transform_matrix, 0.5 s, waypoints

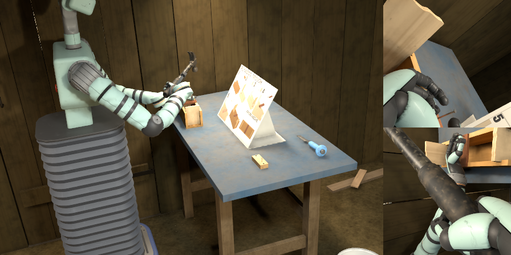R 384 81 262, -55 79 26, 35 51 -78, 0, tips 33 56 80, 18 29 62, -2 29 60. L 583 217 114, 86 -50 -2, -47 -82 33, 12, tips 15 -22 91, 15 -57 92, 5 -37 64. Base. Camera 9 -1921 973, 22 88 -42, 96 -28 -8
right matrix: 0.756 0.354 -0.551 0.384 0.339 0.508 0.792 0.081 0.561 -0.785 0.264 0.262; gripper: 0.000; thumb: 0.033 0.056 0.080; index: 0.018 0.029 0.062; middle: -0.002 0.029 0.060
left matrix: 0.178 -0.470 0.865 0.583 0.272 -0.821 -0.502 0.217 0.946 0.325 -0.018 0.114; gripper: 0.012; thumb: 0.015 -0.022 0.091; index: 0.015 -0.057 0.092; middle: 0.005 -0.037 0.064
base: 0.000 0.000 0.000

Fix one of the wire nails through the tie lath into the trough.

right matrix: 0.738 0.378 -0.559 0.383 0.329 0.522 0.787 0.082 0.590 -0.764 0.261 0.263; thumb: 0.030 0.062 0.075; index: 0.017 0.028 0.053; middle: -0.003 0.030 0.051
left matrix: 0.178 -0.470 0.864 0.569 0.275 -0.820 -0.502 0.220 0.945 0.327 -0.017 0.120; thumb: 0.014 -0.022 0.091; middle: 0.005 -0.037 0.063
